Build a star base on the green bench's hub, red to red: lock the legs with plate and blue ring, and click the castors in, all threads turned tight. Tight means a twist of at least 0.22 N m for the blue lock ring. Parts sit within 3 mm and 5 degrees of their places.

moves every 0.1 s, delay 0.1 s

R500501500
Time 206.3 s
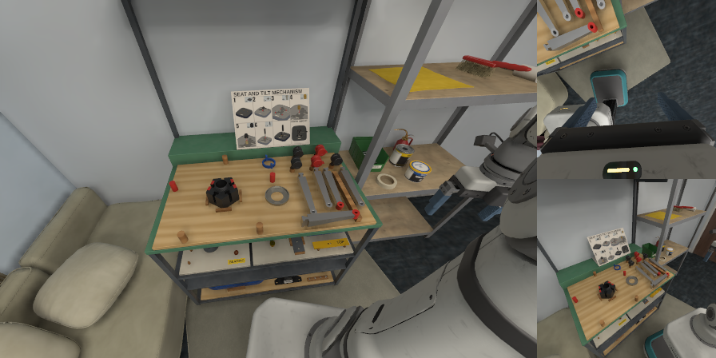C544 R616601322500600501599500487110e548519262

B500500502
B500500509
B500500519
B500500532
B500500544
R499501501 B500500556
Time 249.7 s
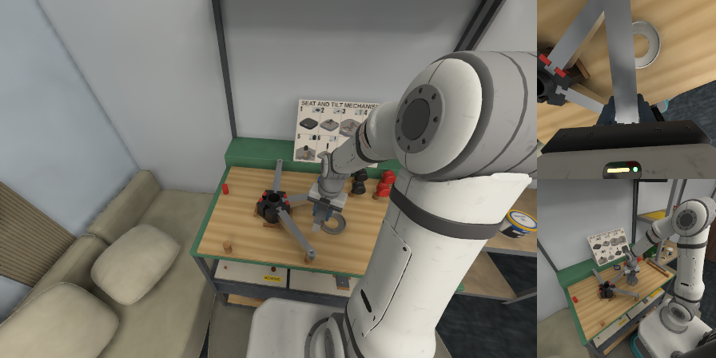C544 R546649355501600500592499460035e546524289

R446498536501459501500
R446498537501459501500
R445498536501459500500
R445499536501460500500
R445499536501459501500
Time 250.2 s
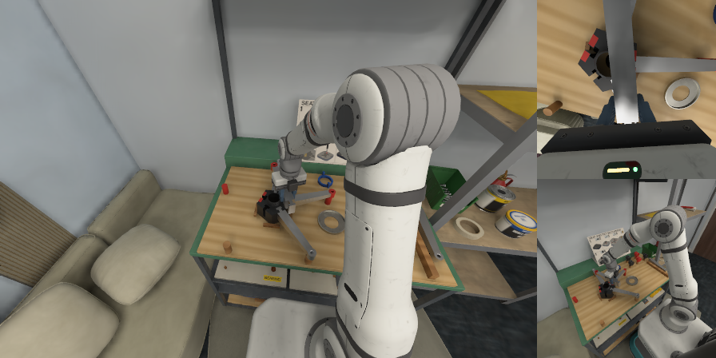C544 R517646374500600500594499535035e535529302

R446499537500459501500
R448500536500461500500
R456510530501467500500
R467520522501475501500
R482523513501486501500
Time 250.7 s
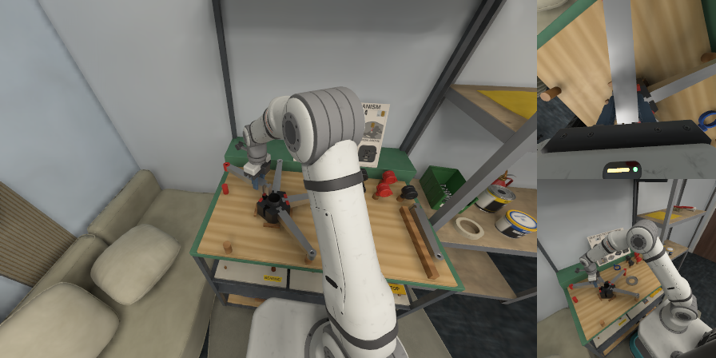C544 R491648391501600500551500586035e522540316

R493520505501495501500
R499515500
R501511500
hold
R500502500
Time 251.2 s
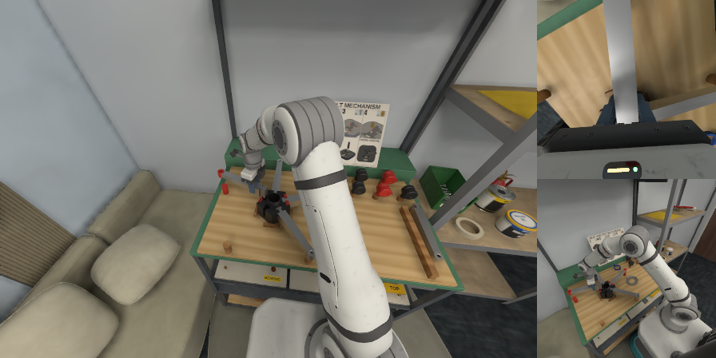C544 R488656393500600501543499590035e518546322

hold
hold
hold
R500504500500499501500
R499507499
R499509499500499501500
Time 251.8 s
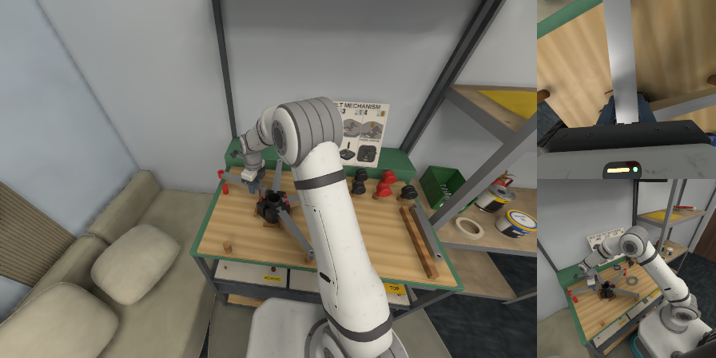C544 R488657393500600501543500590035e518546322

R499509499
R500513500
R500519500
R500521500
R500520500
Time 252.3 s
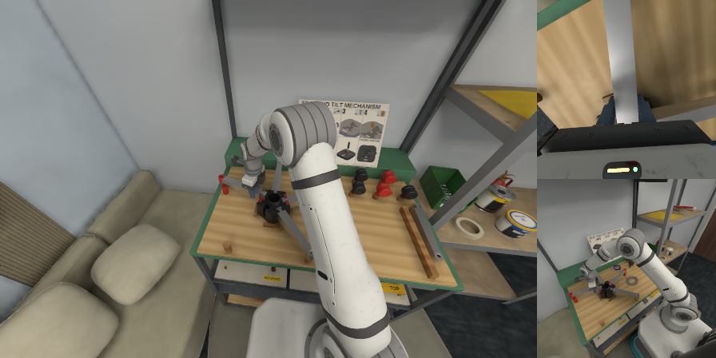C544 R487665393499600500542500591035e517549325

R500516500
R499511500
R499506499
hold
hold
